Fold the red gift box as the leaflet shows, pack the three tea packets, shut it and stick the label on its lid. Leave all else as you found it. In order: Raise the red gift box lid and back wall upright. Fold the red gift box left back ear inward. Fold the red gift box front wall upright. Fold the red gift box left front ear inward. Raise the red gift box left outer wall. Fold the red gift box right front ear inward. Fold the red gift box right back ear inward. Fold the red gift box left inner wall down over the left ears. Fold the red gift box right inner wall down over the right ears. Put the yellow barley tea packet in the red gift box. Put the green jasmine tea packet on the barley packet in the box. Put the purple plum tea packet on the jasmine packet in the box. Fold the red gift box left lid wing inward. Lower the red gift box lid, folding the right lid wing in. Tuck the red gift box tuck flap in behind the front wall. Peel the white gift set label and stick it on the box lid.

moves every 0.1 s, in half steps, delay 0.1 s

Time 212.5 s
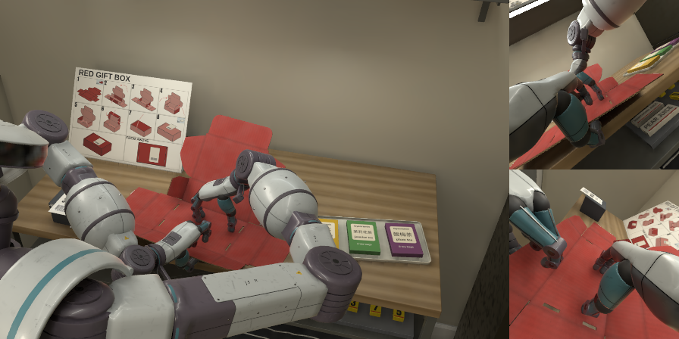C536 R477760543500600501410500543084t521506654i530610654m506612654e540700430 L468757513531581549457558431024t526473634i525412635m509446593e363690544

L461480549496496503500e436470513
Rt501494499 L454490550496496503500t497496498e430474511
Rt501493499 L453492552496496503500e429474509
L455494553496496503500t497495498e428474506
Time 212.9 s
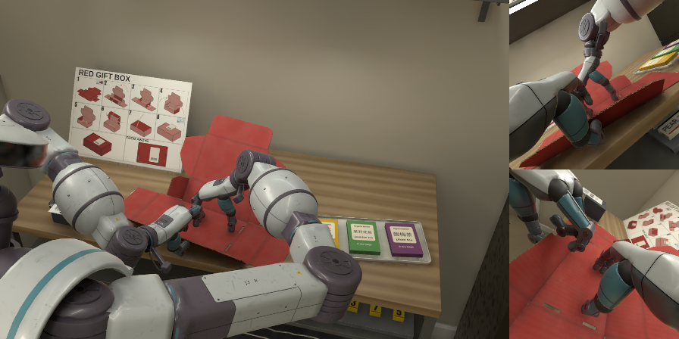C536 R477760543500600501410500543084t521506654i530610654m505612654e540700430 L460752522528583549459556428024t525473634i525412635m509446593e351684546

Rm499511501 L457492554495496502500e428474501
L457494556495496502500e429472500
L461496558496496503500t498496499e435474498
Rm499511502 L473498565496496503500t498496499e445476497
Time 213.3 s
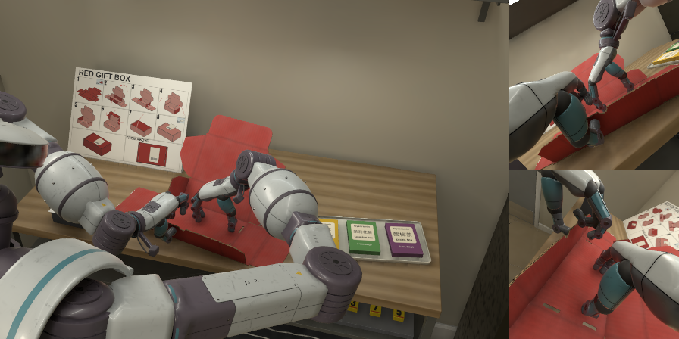C536 R477760543500600501410499543085t521506653i530610654m505611654e540700430 L450749531526584547460554426023t524472633i525412635m509446593e337678547

L486504570496496503500
L503516568496496503500
Rt502494499 L513524564496496503500t500497500e494500499
L515524547e504498500
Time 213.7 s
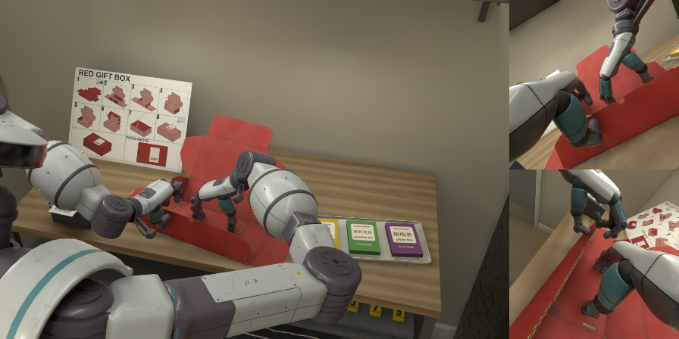C536 R477760543500600502410499543085t521505653i530610654m505611654e540700430 L447749544523586546462552423021t523470632i525412635m509446593e328675546

L514520528497498501500
Rm499511502 L509514516t501499501
Rt502494500
Lt502499502
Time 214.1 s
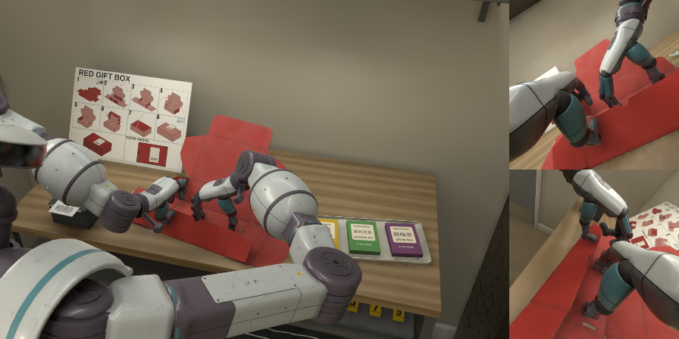C536 R477760542500600502410499543085t521505652i530610654m505611654e540700429 L448752549522587545463550422021t522470632i525412635m509446593e329675546

Rt502494501m500511502 Lt502499502
Lt503500502
hold
Rt502494500 L501508507499504502500t503503502i500498500
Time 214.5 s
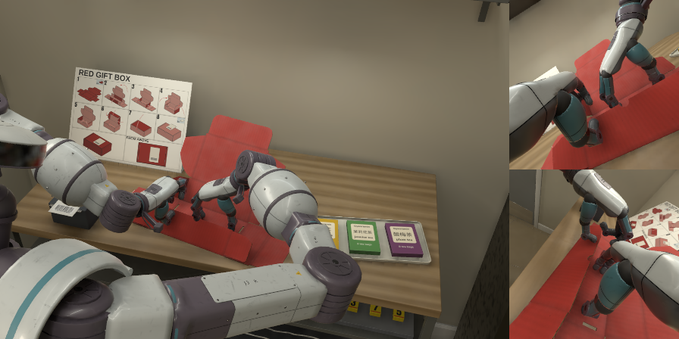C536 R477760543500600502410499543085t521505653i530610654m505611655e540700430 L448751549522587545463550422021t522470632i525412635m509446593e328675547

L489494494494518503500t503507505i499494502
L476482478490530506500t501513510i498492507
Rt502494499 L461484467489534508500t499514511i498495507e411456483
R502536496 L454490468486536508500t502512508i498495506e406454476
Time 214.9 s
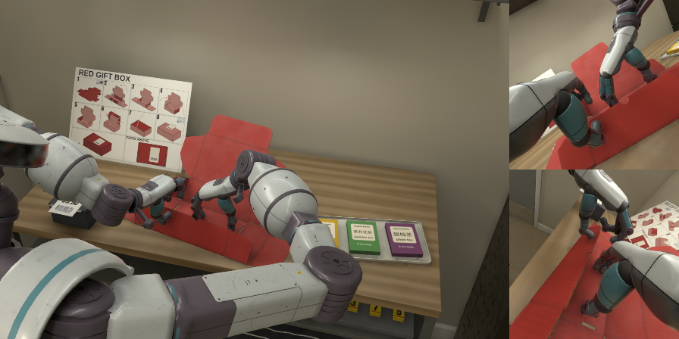C536 R477760543500600501410499543085t522506654i530610654m506611655e540700430 L446749546524589539452546425031t526477638i524406638m509446593e320671545

R504520497t501494499 L445488479485536510500t498505503e391454465
R502502496 L438480488487536511500t497501501e383452456
R499490497t500499500 L436478492488536509500t495495499i500500501e382462449
R491484491500500496500t499504500m499504500 L435480489488536509500t499495498e390482443
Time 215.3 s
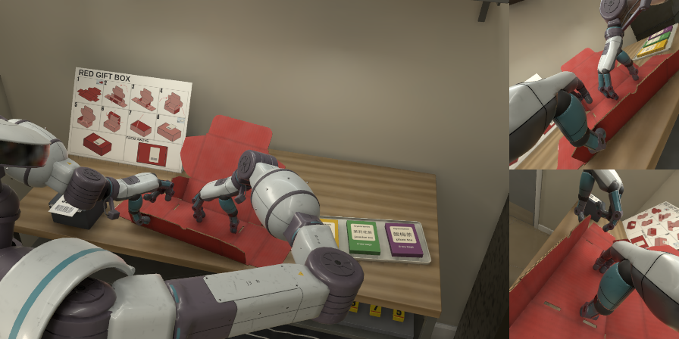C536 R478759542499600501410499544093t523500653i530610654m506617656e540700429 L435745540526593526431536437044t524488645i522401644m509446593e298661539

R478490461515500490500t499505500m500494499 L438484488489536512500t500496498e402490446
R466504429526500487500m501491498 L443488487491536513500e420492451
R463514413531500485500m501492499 L449492485491536511500e437492456
R467512427527500488500m500495499 L453494486493536512500e451486464
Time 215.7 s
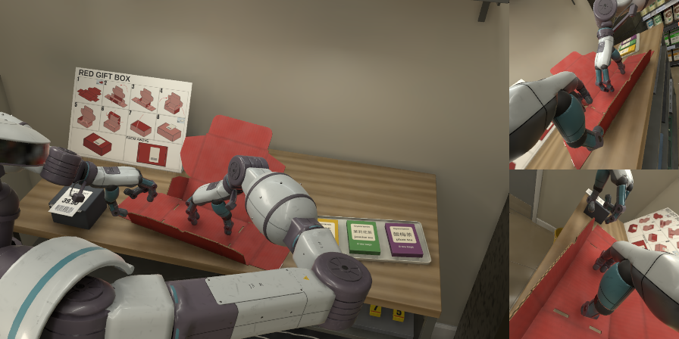C536 R473758535506599510410500544088t522504653i530610654m505615655e545698421 L421742538523596513414526456039t522482643i522402645m509446593e278658528

R478522458515500494500 L457502487493536512500e468484475
R491528488m500499500e502506488 L459506491493536512500e482472483
R498532499i501501500e498516499 L463512493493534512500e493474492
R503534499 L471514495495534513500e497496496
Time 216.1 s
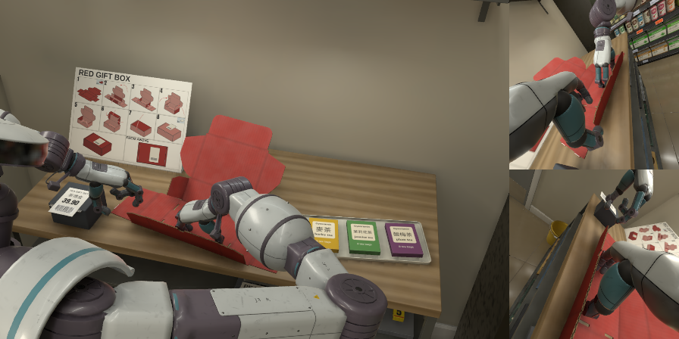C536 R469759526511596525410499544084t522505653i528608654m506611654e548698410 L411740534517598505404518479038t522482643i522402645m509446593e269654521

R504534500i503504501 L477522496497536514500e498518504
Rt500500501i503505501 L481530501497536514500e508528511
Ri504505501e495514504 L489542508498536515500e522530522
L498550512499536513500
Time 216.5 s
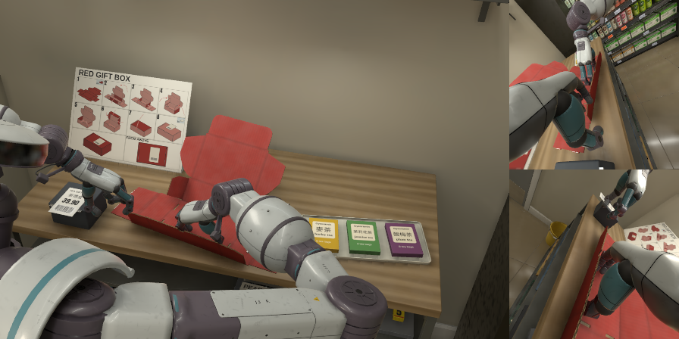C536 R469759526510596525410498544083t521506653i528608654m506611655e548699409 L406743533510599501401510501038t522482643i522402645m509446593e269656521

Rt501499500i505506500 L505546516499528511500
Ri505506500 L507538513500520509500
Ri505507500 L504522509
Ri505507500
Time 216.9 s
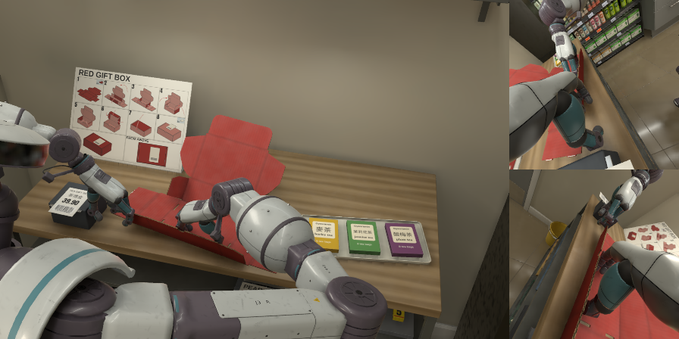C536 R469759526510596525410498545083t521506653i528608655m506611655e548699409 L405753535501600500403501526038t522482643i522402645m509446593e277660527

Ri505507500
Rt500498500i505508500
Ri506508500
hold
Ri506509500
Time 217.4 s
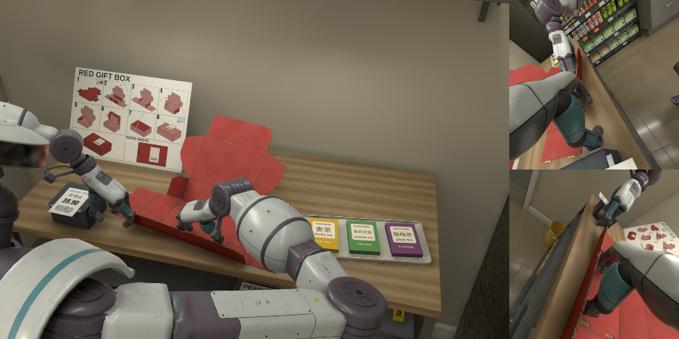C536 R469759526510596525411498545083t522506653i530609655m506611655e548699409 L405754535500600500404500527038t522482643i522402645m509446593e277660527

L499502502
Rt499497500
Ri506510500
Ri506510499
Rt499496500
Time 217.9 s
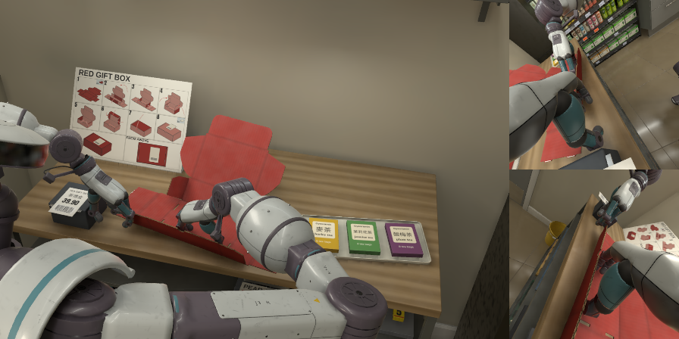C536 R469759526510596525411498545083t521506653i530609655m506611655e548699409 L405754535500600500404500527038t522482643i522402645m509446593e277660527

Ri505509499 L509506521499508502500
L523510549499522502500
L535512565498524499500e560506536
Ri504508500 L541514566499514502500
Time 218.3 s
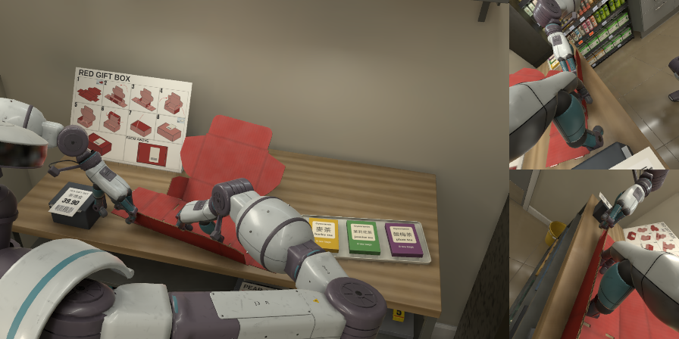C536 R469759526510596525411498545086t520505653i531612654m506611655e548699409 L407753539501600501406500534038t522482643i522402645m509446592e280661530

Rt501497500 L547514560
Ri504507500 L555506549499502506500
L563492535e563492530
Rt501498499i503507499e498508508 L567496514e564488529
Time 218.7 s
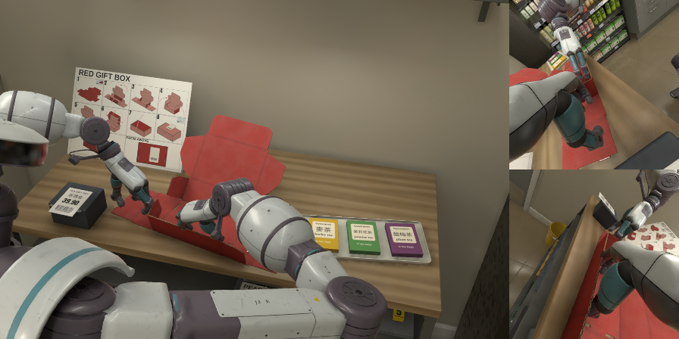C536 R469759526510597524411498545086t521505654i531611655m506611655e548699409 L418753552501600500409501541038t522482643i523402645m509446593e293662536

L565502497e556488522
Rt502498499 L563506482e554490518
Rt502498500 L552518465e542496514
Ri503506500 L540520453e531496510
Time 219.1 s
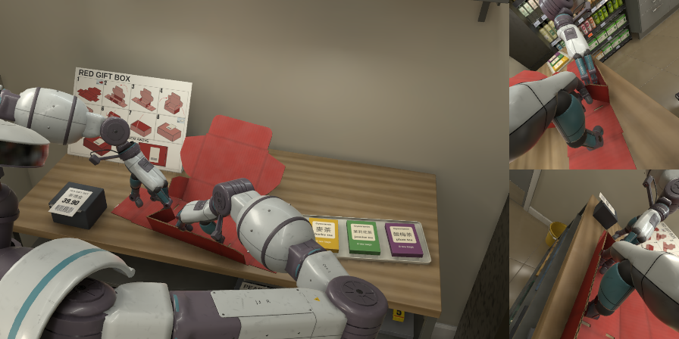C536 R469759526509596525410497544086t521505652i530612654m506611655e548699409 L431754549500600500409500541038t522482643i522402645m509446593e306660541

Ri503505500 L515510476e510496503
Rt503498501 L486492529i500499499e482502495
Rt503498501 L465484567e471506491
L455490578e471510491
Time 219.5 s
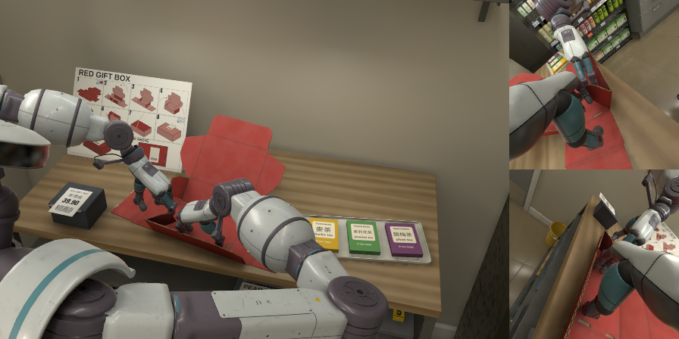C536 R469759526510596525410498544086t521505653i530612654m506610655e548699409 L434754547500600500409500540038t522482643i522402645m509446593e308660542

Ri503504501 L455498573498500499500t501496494i501503495e469512490
L456508563498500499500t502493490i502507491e469520490
Rt503499500 L459514550497502496500t502491491i502505492e474520490
L461520538497502494500t501496495i501504496
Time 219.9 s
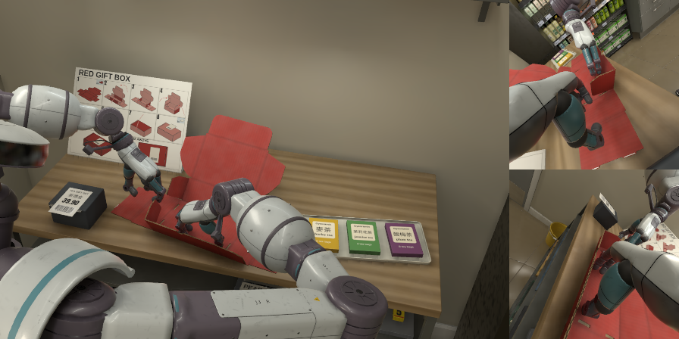C536 R469759526509596525410497544086t521505653i530611655m506610655e548699409 L422753562501600499409502541030t524477636i524407637m509446593e301663540

L465520533496502491500t500498499i501504499
Rt503499500i502504499 L466524529495502493500
L467518530497502494500t500499500i500503500
L466516529497502494500i499500500
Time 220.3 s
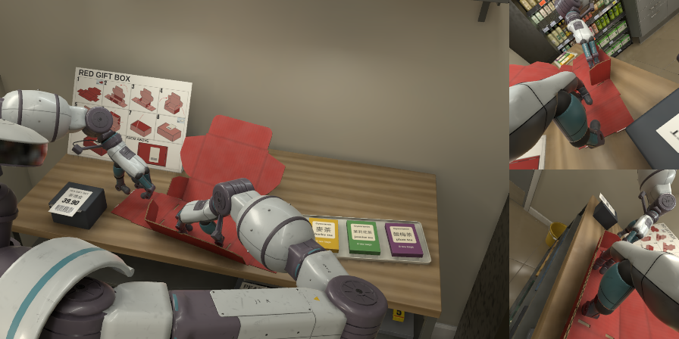C536 R469759526509596525410497544086t521505653i530611655m506610655e548698409 L414757569508600496410508542025t524473633i525411635m509446593e296669538

L473512524497502494500t500497499i500502499m500500499e483512493
Rt504500501 Lt500499500i500501500
L500504504t500499500i500502500
Li500499501
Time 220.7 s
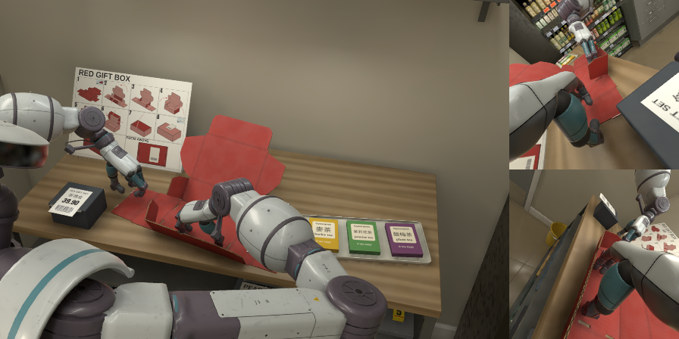C536 R469759526510596525410498544086t521504653i530611654m506610655e548699409 L410758572511599495411512543022t524471633i525413635m509446592e292672536

Ri502503500 Lm500500501
Rt505500500i502503501
hold
Ri503503501
Rt505501500
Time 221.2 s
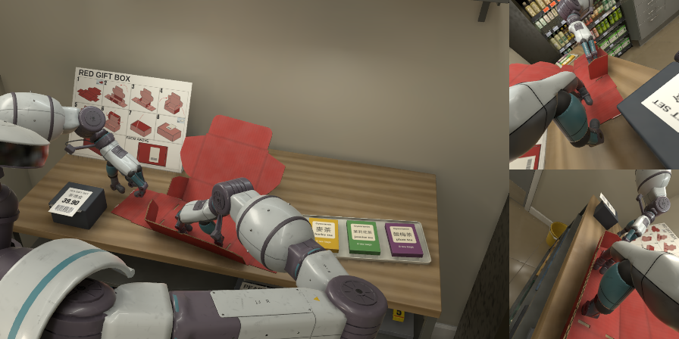C536 R469759526510596525410498544086t521505653i530611655m506610655e548699409 L410758572511599495411512543022t524471633i525412635m509446593e292671536

hold
Ri503502500
hold
L501508503
L499524502
L497540501
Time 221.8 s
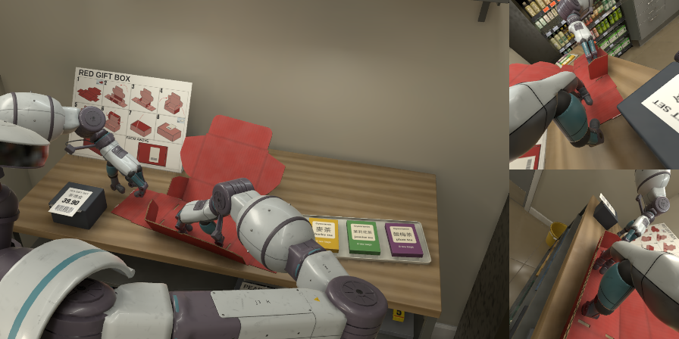C536 R469759526509596525410498544086t521504653i530611655m506610655e548699409 L410758572511599495411512543022t524471633i525412635m509446593e292672536

Rt505502501 L498542504
Ri502501500 L500534504
L501520503
L504520502t500501502e505500503
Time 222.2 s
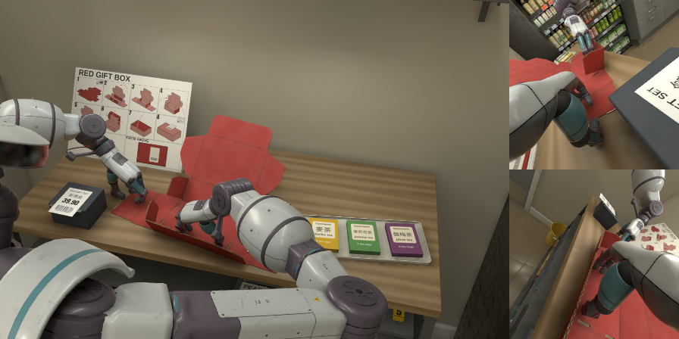C536 R469759526510596525410498544086t521505653i530611655m506610655e548699409 L409764572511599495410512543021t525470632i525412635m509446593e293675536

Rt506502500 L510520499t500501502
L516518495i500501501
L519518495t499502503
L517518494i499499501
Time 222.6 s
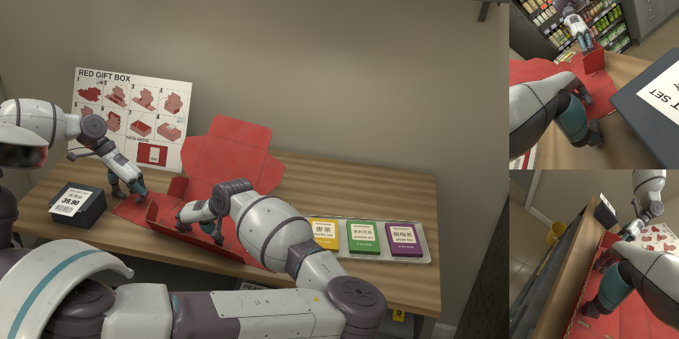C536 R468759526510596525410498544086t521504653i529611654m506610655e548699409 L410764571510599496410511543021t525471632i525413635m509446593e294674537

Rt506504501i503501501 L515520494
hold
L512522495t499498501
Rt506505500 Lt499497501
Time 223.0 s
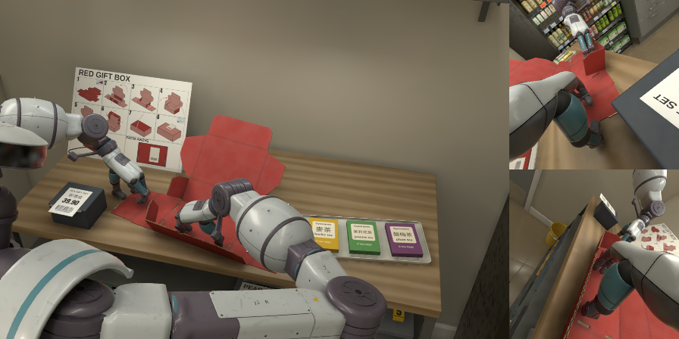C536 R468759526509596525410498543086t521504653i530610655m506610655e548699409 L411764571510599496410511543024t525474634i525412636m509446593e294673537

Rt507505500
L511514497t499495500
L511508497t499494500
L510508499t499493499
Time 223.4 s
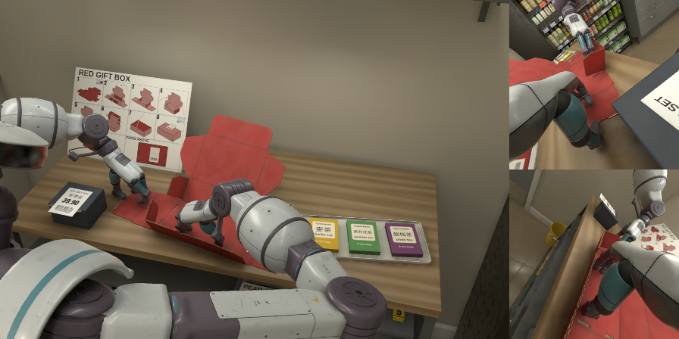C536 R469759526509596525410497543086t521504653i530611655m506610655e548699409 L411764571509599496410510543026t524475635i525412636m509446593e295673537

Rt506505501 L510504499t499492498
L515488497500500504500t499491498
Rt506506501i503500500 L521472495505500512500t499490497e518462508
L528460490507502516500t500488496e525450512
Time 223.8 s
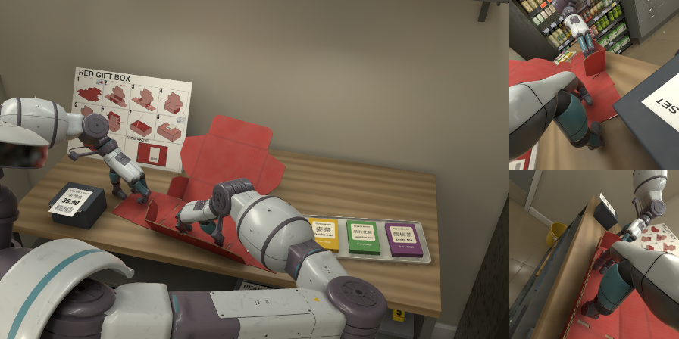C536 R469759526509596525410498543086t522504653i530611655m506610655e548699409 L412763571509600496410509542027t524476636i525412636m509446593e295673537

L535460487507502516500e535450515
L539470483506502517500t501486495e541458516
Rt504508501 L541470484506500515500
L508482498497500496500t502485495
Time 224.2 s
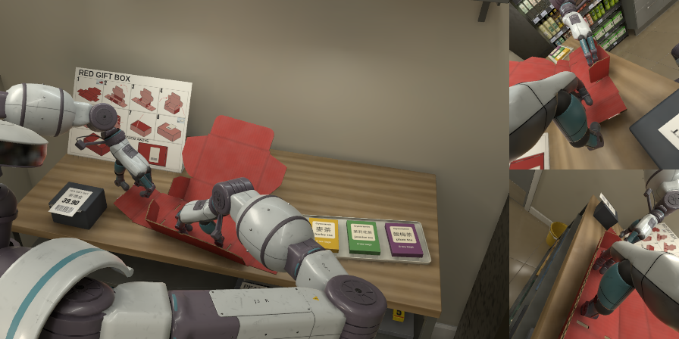C536 R469759526510596525410498544086t523503653i530610654m506610655e548698409 L415755569499600501410498543027t522476635i525412636m509446593e300662539

Ri502502500 L471494516488502477500
Rt504507501 L449522527482502467500t502492498
Rt503506501 L454544525481500464500t500505502
Ri502499501 L473560515482500467500t500508503e472566485
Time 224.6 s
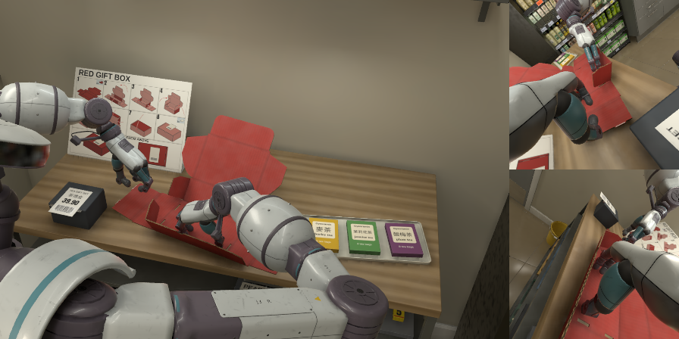C536 R469759525511596524410499544085t522506654i530612654m506610655e548698409 L413751570508600497410509544013t524462630i525412636m509446593e293667537

L494558506486500472500t500508502
Rt503508500i503500501 L520542497492500482500t500504501
L534520489
L541490484
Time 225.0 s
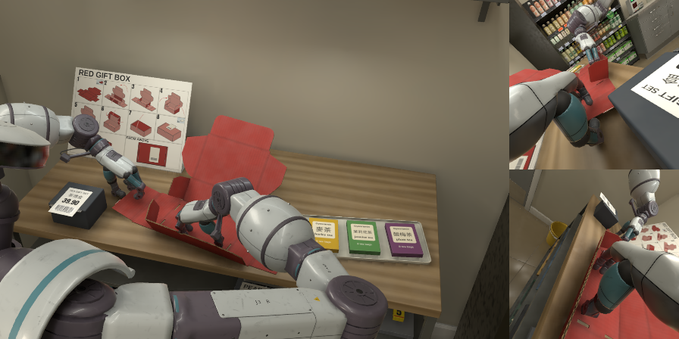C536 R469759525510596524410498544085t522505654i530611654m506610655e548699409 L410761571527596487414529542021t524470633i525412636m509446593e290680534

L538464485e509482505
Rt502508500 L534448489e506472506
L531444490498498499500e504472505
L532446488496500495500e504480505
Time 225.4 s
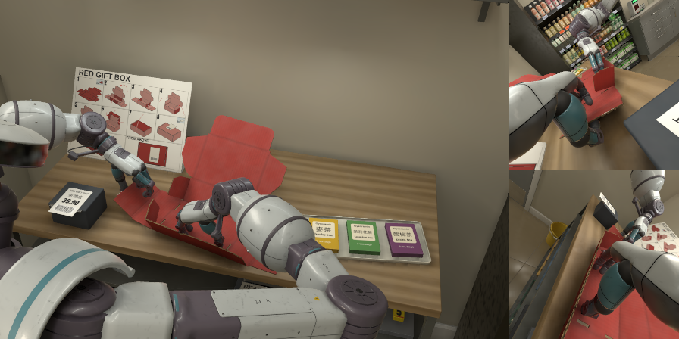C536 R469759526510596524410498544086t523505653i530611654m506610655e548698409 L419754567528595487415531542022t524471633i525412636m509446593e292677536

L539444487495500493500e505490503
L543454485495500493500e506512501
Rt502508501 L546456482494500490500
Ri502499501 L548464479493500487500t499500500
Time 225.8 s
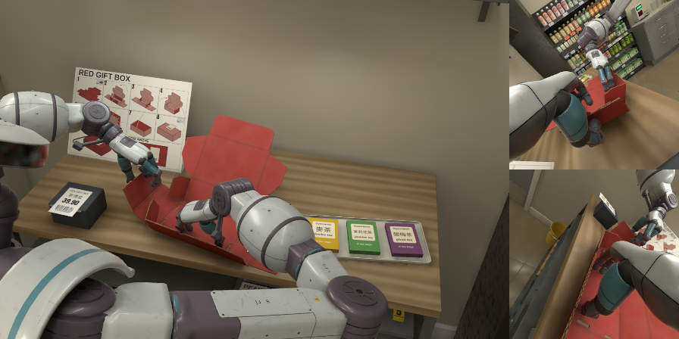C536 R469759526510596525410498544085t522505653i530611654m506610655e548698409 L427742563532593485416536540022t524471633i525412636m509446593e293675536

L553466479493500487500e516530504
Rt501509501 L557474479495500488500
L560482478495500488500m500500499e524534506
L564490476492500489500e528540507
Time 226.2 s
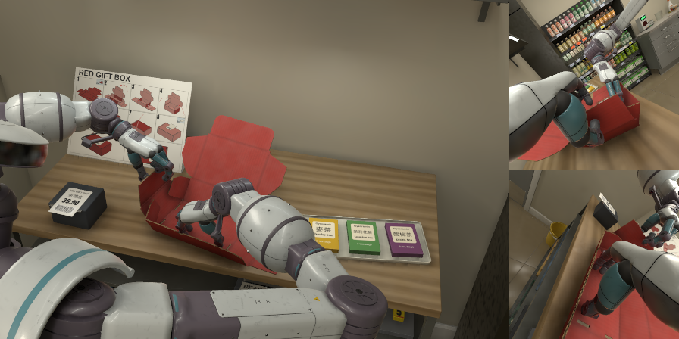C536 R469759525510596525410498544085t522505653i530611655m506610655e548698409 L438733558540590481419544539023t524472633i525412636m509445594e297679537

L564498476492500489500
Ri503500501 L564506476495500488500e534548505
L561516477495500488500m500502498e533552502
L550528480494500490500t500498499m500501500e528548499
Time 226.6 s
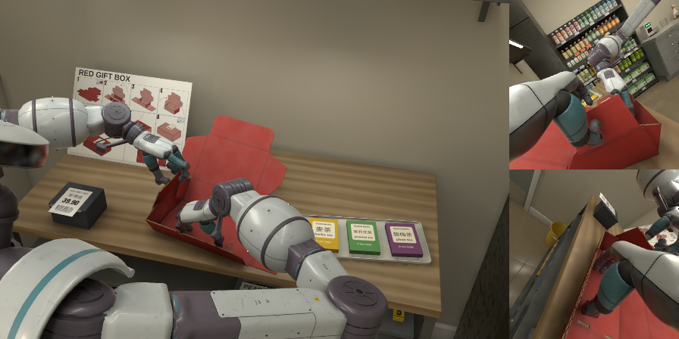C536 R469759525510596524410498544085t521505654i529611655m506610655e548699409 L451731552546586478423551538023t524472634i525412636m509445593e304687539

R501536503 L539528487495498493500
Ri503499500 L515506497503500506500m500500501
L496476507512500520500
Rt502509500 L485458515514500528500
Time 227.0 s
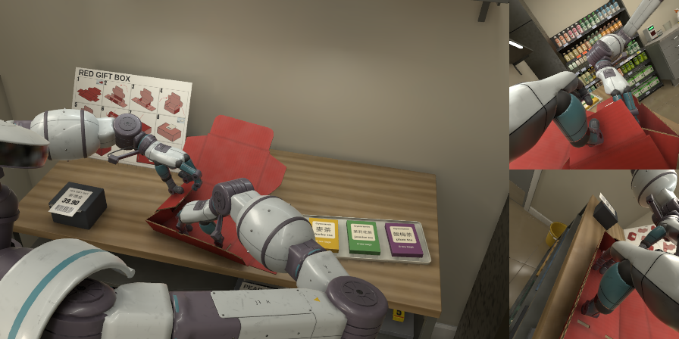C536 R469759525510596525410498544085t521505654i530610655m506610655e548699409 L459735548549584476425555536021t523471632i525412636m509446593e309692540

Rt501509500 L481460514515500531500t501500501e506404515
L482464515514498528500
Ri503500500 L485470515510498524500
L491486511506500515500
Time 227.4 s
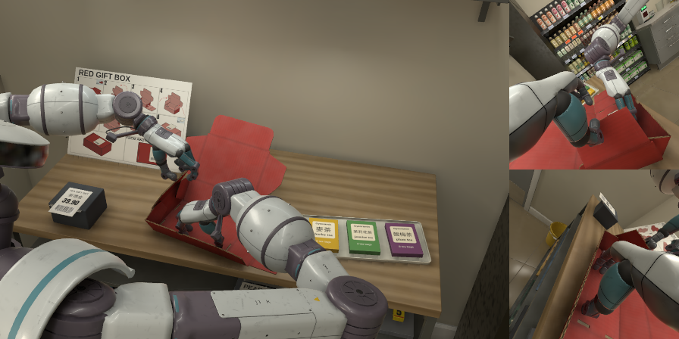C536 R469759525510596524410498544085t521505653i530611655m506610655e548699409 L454725550530595486415532541021t524471633i525412636m509446593e310674543

Ri504499500 Lt500501500
hold
hold
hold
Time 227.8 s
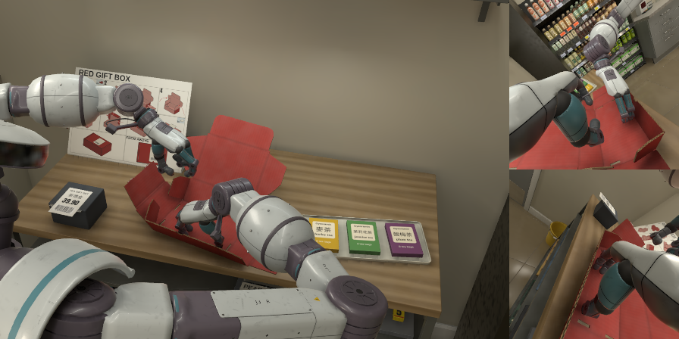C536 R469759525510596524410498545085t521505653i530611654m506610655e548699409 L453723551523597489413526542022t524471633i525412636m509446593e311670543

hold
Lt500501502i499498503
Ri503498501 Lt500509512i497487513
Lt499525519i496472518
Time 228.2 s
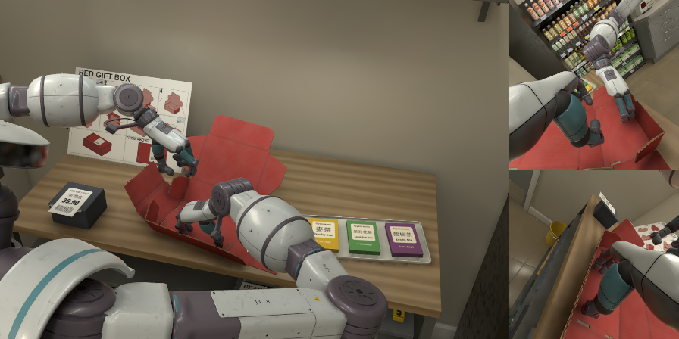C536 R469759525510596524411498545085t521505653i530611654m506610655e548699409 L453723551524597489413526542024t524472635i524410638m509446593e311670543

Rt501508500 Lt498535515i498469512
Lt499531505i500478503
Ri503498501 Lt498518500i501490500
Lt499507499i501494499
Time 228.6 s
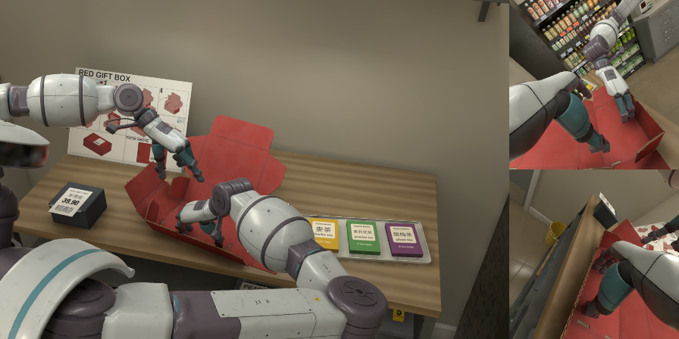C536 R469759526510596525410498544085t521505653i530611654m506610655e548699409 L453723551524597489413526542079t523510653i521375654m509446593e311670543

hold
Lt500497501i500501500
R502516501 L505512503502500505500t500494501i500509501
R504486502t501509501 L510522499505502512500t500491501i500512501
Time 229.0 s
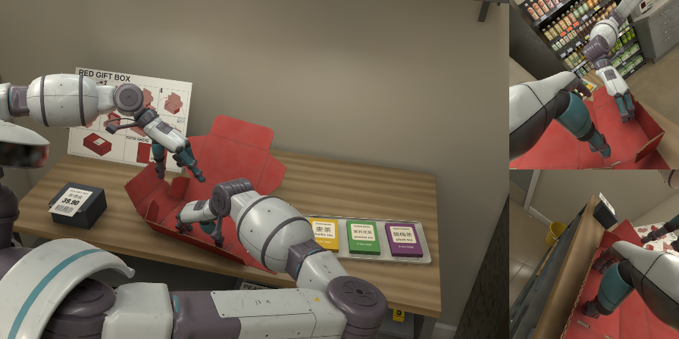C536 R469759525510596524410498544084t521506653i530611655m506610655e548699409 L453723551523597489413526542082t522512653i522373653m509446593e311670543

R521458512495498497500t500504500i501495500m500496500 L516528495506502515500t500490501i500512501
R548440524494498499500t499503500i498493500m500493500 L516526491507500516500t499490500
R566438525492500502500t499505500i498491500m500490500 L514526487509500516500t499490500i499507500e535474508
R570438518491500504500t500508500i499490500m500489500 L515528490510502515500t500492500e537474507
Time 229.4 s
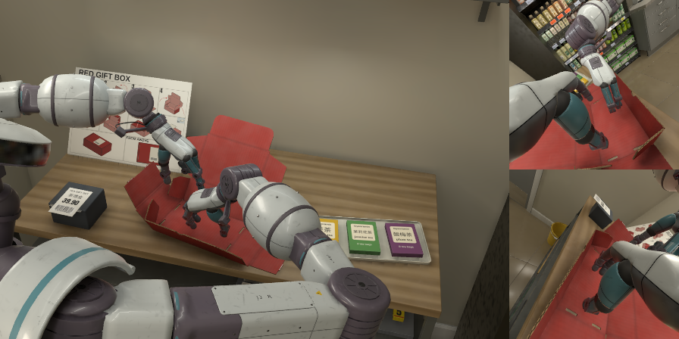C536 R476750529510597521410500544070t521514653i531604655m506605655e549695410 L455729550512599493411514543062t521499654i522387655m509446593e317667545

R562444491491500504500t500510500i499490500m500489500 L516530491507502516500t500497500i500504500
R547452457491500504500t500499500i500499500m500499500 L516530493507500516500t500498500i500504500
R531464428490502506500t501514498i500490498m499495499e520474440 L506540485507500513500t501490500i502512500m500500497
R519476412491502504500t500499500i500497500m500498500e519476428 L499544481t500499500i500499500m500499500
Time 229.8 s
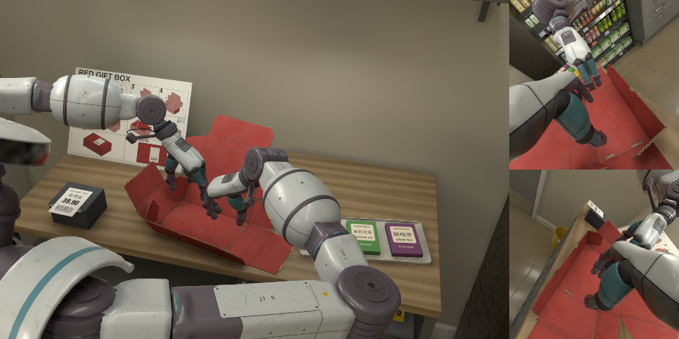C536 R487738524507599515410500544054t521521653i530596655m506596655e551689406 L458736548501600499410502544053t521493654i521394654m509446593e326663546

R511488406491500504500t500502500i500497500m500495500e517484420 L492552482i500496500
R511496406491500504500t500506499i500496499e512486420 L489554483m500500501
R516506408489500503500t501521496i500487497m500494498 L491554484
R523514410489500503500t500501500i500499500m500499500 L491556484
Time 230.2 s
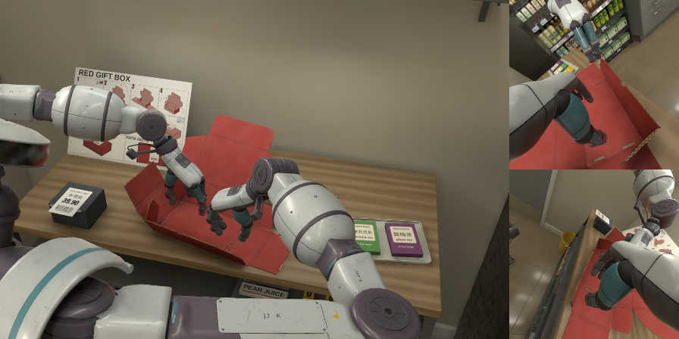C536 R491736503504599509410500544039t522529652i530588654m506591654e555685389 L457746544500600500410500544053t521492654i521392654m509445593e327665547

R524536424490502506500t499492502i500505502 L489548478509502496500e489508499
R522562444490502506500t499488502m500502501 L484536471522502489500e472486496
R514572467491500504500 L483526465529500484500e464478494
R506562489494500503500i500501500m500501500 L481526464529500484500e469478494
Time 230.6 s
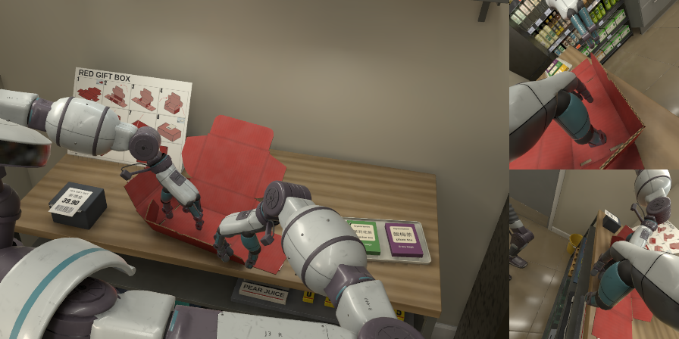C536 R495745488501600503411500545043t521527653i530590655m506590654e556685374 L454756539505599511411499545053t521492654i521392654m509446593e324667546

R502540501495500502500 L485526473521500487500e480490496
R501518503 L493528487
L497530496
L498534499
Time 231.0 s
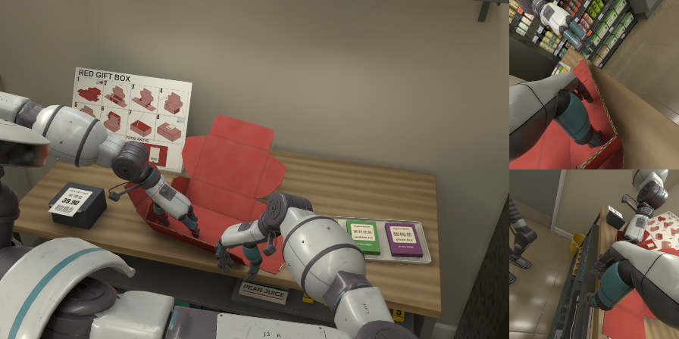C536 R495752488500600500411500545044t521526653i530590655m506591654e555687374 L453759535513596524410501544053t520493653i520393654m509446593e319664545

L499534502t503499500i502498501
L496534503498502504500
L496534503t504498500
Lt504498500i503497500
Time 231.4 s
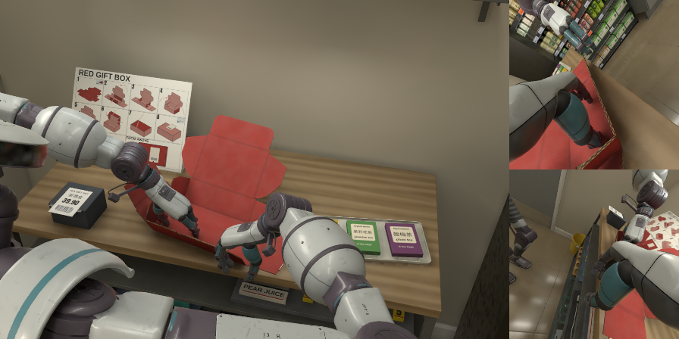C536 R495752488500600500411500545044t521526653i530590655m506591654e555687374 L452759535513596524410501544053t519493653i520393655m509446593e319665545

Lt505498500
L499534502
Lt506497501i504497501
R503502506 Li504496501
hold
Lt507496501i505496501
